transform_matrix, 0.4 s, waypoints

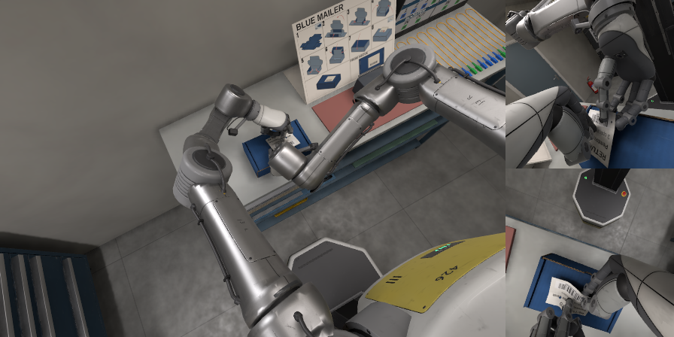R 572 32 971, 83 -25 -50, -47 18 -87, 0, tips 17 40 134, 25 52 135, 6 56 136, -11 52 131. L 605 -1 967, -16 -21 -97, 60 76 -26, 0, tips 23 -48 87, 19 -52 135, 7 -47 81, -11 -43 71. Base. Camera 245 238 1786, 35 -11 -93, -47 -88 -7
right matrix: -0.307 -0.466 0.830 0.572 -0.951 0.183 -0.249 0.032 -0.036 -0.865 -0.500 0.971; gripper: 0.000; thumb: 0.017 0.040 0.134; index: 0.025 0.052 0.135; middle: 0.006 0.056 0.136; ring: -0.011 0.052 0.131
left matrix: -0.783 0.600 -0.162 0.605 0.622 0.756 -0.205 -0.001 0.000 -0.262 -0.965 0.967; gripper: 0.000; thumb: 0.023 -0.048 0.087; index: 0.019 -0.052 0.135; middle: 0.007 -0.047 0.081; ring: -0.011 -0.043 0.071
base: 0.000 0.000 0.000

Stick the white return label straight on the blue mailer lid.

right matrix: -0.308 -0.478 0.822 0.572 -0.949 0.209 -0.235 0.031 -0.059 -0.853 -0.518 0.971; gripper: 0.001; thumb: 0.015 0.045 0.133; index: 0.023 0.049 0.134; middle: 0.006 0.055 0.136
left matrix: -0.789 0.592 -0.161 0.604 0.614 0.761 -0.209 -0.001 -0.001 -0.263 -0.965 0.963; thumb: 0.023 -0.047 0.086; index: 0.019 -0.052 0.134
base: 0.000 0.000 0.001
